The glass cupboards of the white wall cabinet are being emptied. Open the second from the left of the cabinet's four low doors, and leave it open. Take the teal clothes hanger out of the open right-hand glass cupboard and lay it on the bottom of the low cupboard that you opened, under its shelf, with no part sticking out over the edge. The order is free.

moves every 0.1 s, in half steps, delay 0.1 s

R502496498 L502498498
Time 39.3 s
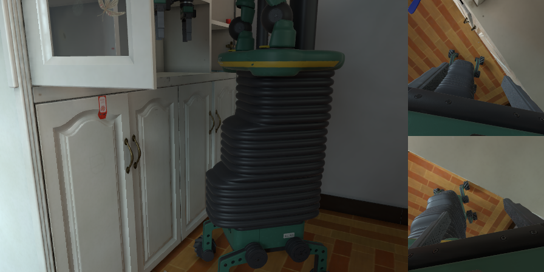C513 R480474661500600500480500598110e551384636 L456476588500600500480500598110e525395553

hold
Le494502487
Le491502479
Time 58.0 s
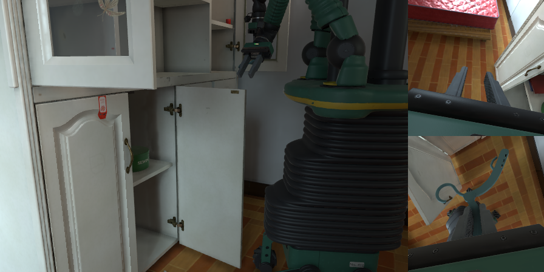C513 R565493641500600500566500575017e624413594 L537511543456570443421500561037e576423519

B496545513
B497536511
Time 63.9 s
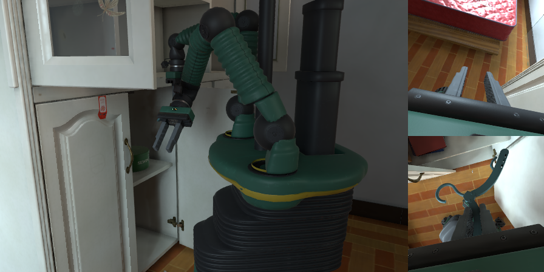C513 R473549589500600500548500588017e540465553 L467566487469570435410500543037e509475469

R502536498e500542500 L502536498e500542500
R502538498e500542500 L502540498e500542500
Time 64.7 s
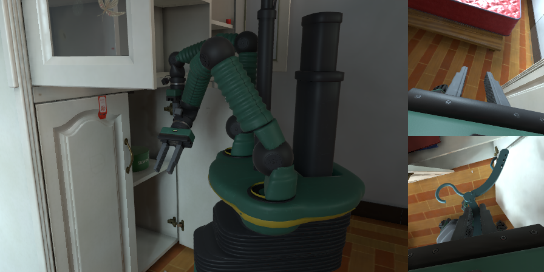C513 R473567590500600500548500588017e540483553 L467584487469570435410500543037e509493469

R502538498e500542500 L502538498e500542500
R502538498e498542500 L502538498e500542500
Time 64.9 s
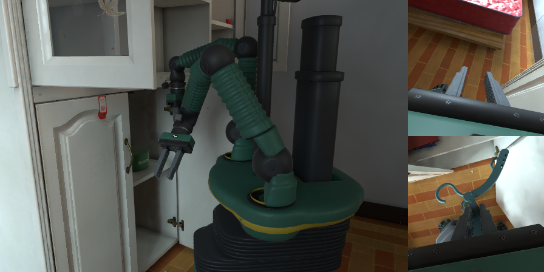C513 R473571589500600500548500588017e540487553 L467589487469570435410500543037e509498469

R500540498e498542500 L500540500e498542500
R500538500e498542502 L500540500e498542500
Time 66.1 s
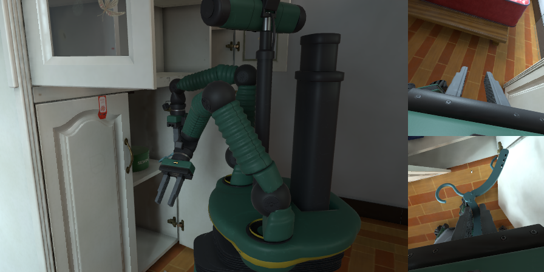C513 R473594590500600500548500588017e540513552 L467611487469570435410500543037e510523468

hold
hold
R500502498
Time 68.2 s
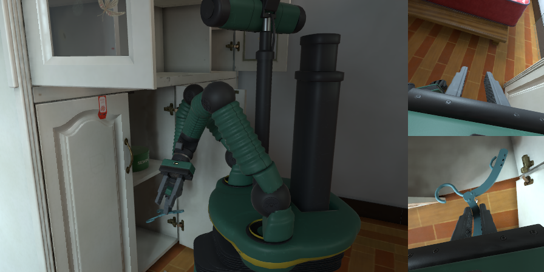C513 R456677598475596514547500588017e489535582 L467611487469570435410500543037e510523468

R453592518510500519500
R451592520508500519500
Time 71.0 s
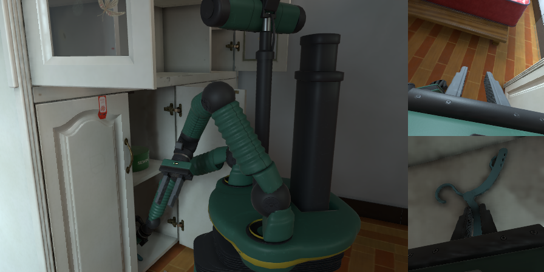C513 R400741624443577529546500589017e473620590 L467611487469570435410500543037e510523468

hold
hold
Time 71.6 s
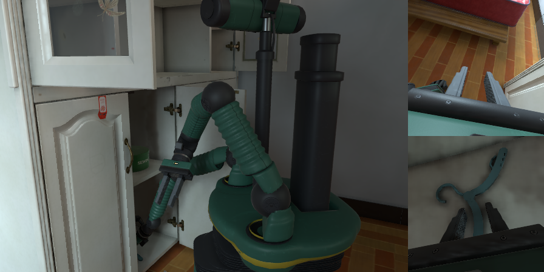C513 R400741623443577529546501589040e473619591 L467611487469570435410500543037e510523468

R556448471
R578452459
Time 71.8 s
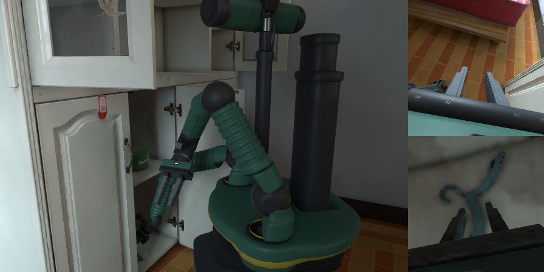C513 R405735621443576530546500589040e470607593 L467611487469570435410500543037e510523468

R589456453
R593454451498500498500
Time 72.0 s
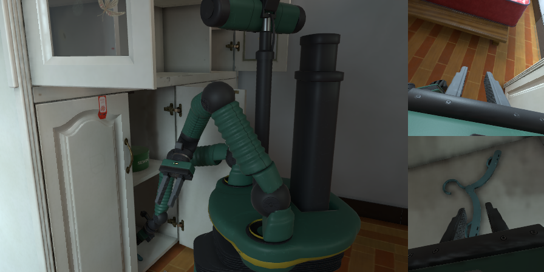C513 R411731618443576530546500589040e470603594 L467611487470570435410500543037e510523468

R593450453497500496500
R588446455497500494500
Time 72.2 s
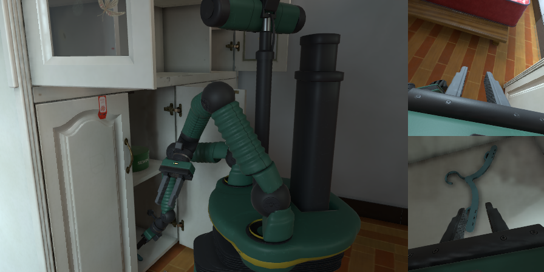C513 R424725611444577529546500589040e470593596 L467611487470570435410500543037e510523468

R584444456497500492500
R573448463497500492500
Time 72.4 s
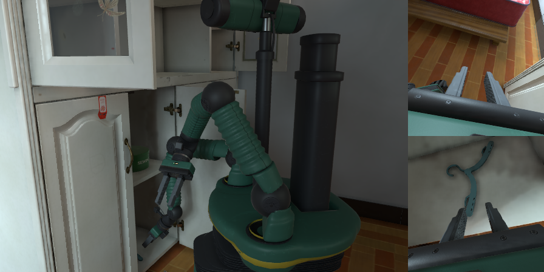C513 R431721608445578529546500589040e470590596 L467611487470570435410500543037e510523468

R554458473497502494500e511460509
R534474482e507476507
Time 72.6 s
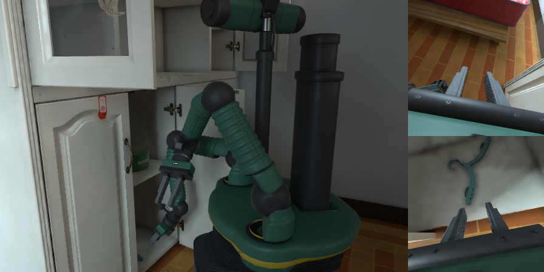C513 R439715603447580528546500589040e470583596 L467611487470570435410500543037e510523468

R515486492
hold
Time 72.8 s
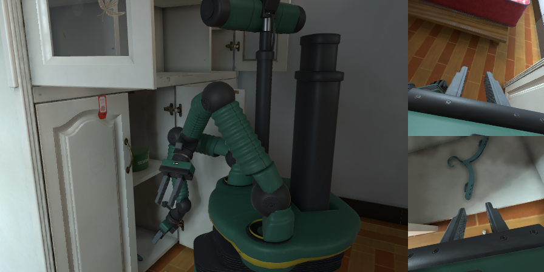C513 R443712601449581527547500588040e471580597 L467611487469570435410500543037e510523468

hold
hold
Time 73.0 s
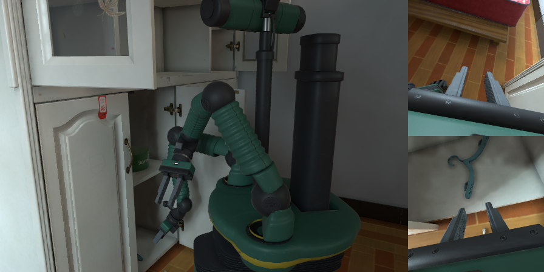C513 R443712601449581527547500588040e471580597 L467611487469570435410500543037e510523468

hold
hold
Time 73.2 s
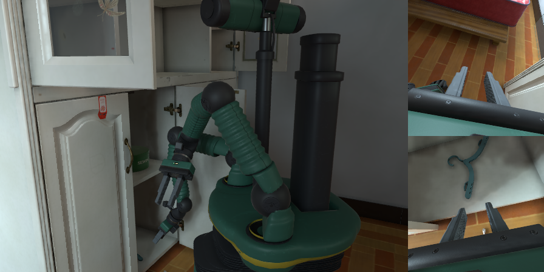C513 R443712601449581527547500588040e471580597 L467611487469570435410500543037e510523468

hold
hold
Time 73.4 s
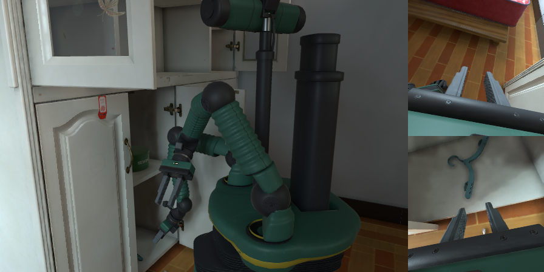C513 R443712601449581527547500588040e471580597 L467611487469570435410500543037e510523468

hold
hold
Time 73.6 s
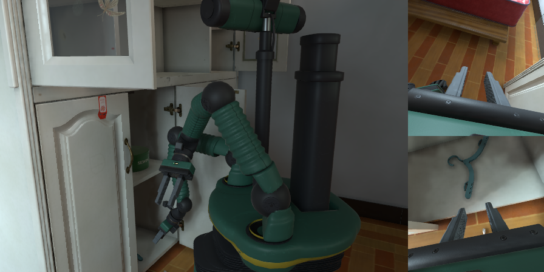C513 R443712601449581527547500588040e471580597 L467611487469570435410500543037e510523468

done
